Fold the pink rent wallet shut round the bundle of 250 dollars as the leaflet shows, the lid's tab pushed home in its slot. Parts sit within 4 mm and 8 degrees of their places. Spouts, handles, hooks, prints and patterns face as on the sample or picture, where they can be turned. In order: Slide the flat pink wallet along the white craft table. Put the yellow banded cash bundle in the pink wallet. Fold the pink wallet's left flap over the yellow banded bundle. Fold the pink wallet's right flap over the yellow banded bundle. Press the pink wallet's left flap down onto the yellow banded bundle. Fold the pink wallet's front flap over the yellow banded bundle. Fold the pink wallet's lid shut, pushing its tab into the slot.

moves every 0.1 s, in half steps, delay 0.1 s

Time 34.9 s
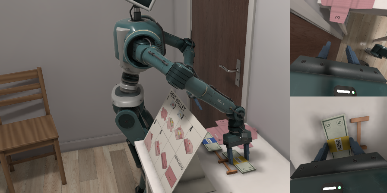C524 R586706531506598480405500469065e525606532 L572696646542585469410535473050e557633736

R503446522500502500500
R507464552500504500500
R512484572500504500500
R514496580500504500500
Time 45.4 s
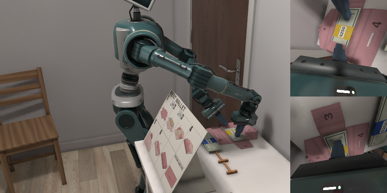C524 R597706580477596513405480478000e548616552 L591702603560575472420553471000e552637690

L500508504
L500512508
L500512512
L498510514502498502500
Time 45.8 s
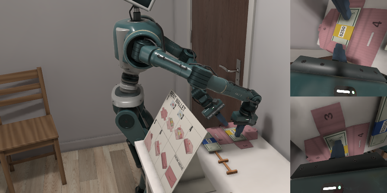C524 R597706580477596513404480478000e548616552 L590702604560574471421553470000e553637691

L500512510
L500514504
R500506500e502494502 L500518502
R500492496 L502520502
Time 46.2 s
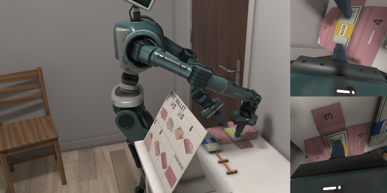C524 R597706580477596513404480478000e548616552 L590702605561574472421553470000e553637691

R504474484498500500500 L502520506
R511464466492498498500
R518482440484498498500
R524504421476496495500
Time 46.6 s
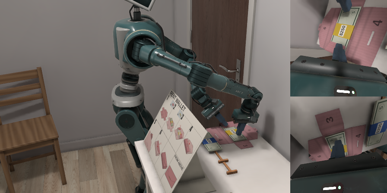C524 R599701573478597506404479479000e548612550 L590703604561574471421554470000e552637691

R528514413472496493500
R526514419472496495500e512498514
R518522442480498497500
R513528468488498498500
